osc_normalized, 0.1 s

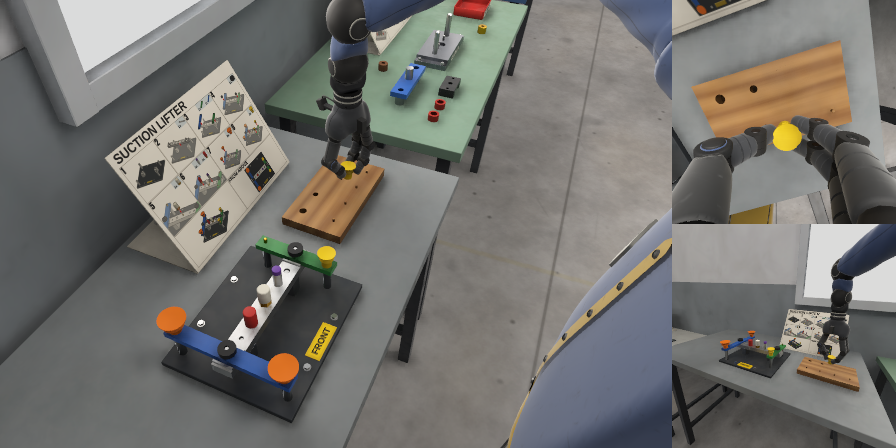R 737 -295 105, 0 -2 -100, -13 -99 2, 16, tips 0 -20 176, 15 18 178, -15 19 177. Base. Camera 180 466 856, 43 -56 -71, -79 -61 0

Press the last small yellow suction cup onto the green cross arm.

[-0.012, 0.163, 0.035, -0.009, -0.002, 0.025, 0.99, 0.000, 0.000, 0.000, 0.000, 0.000, 0.000, 0.000, 0.000, 0.000, 0.000, 0.000, 0.000]
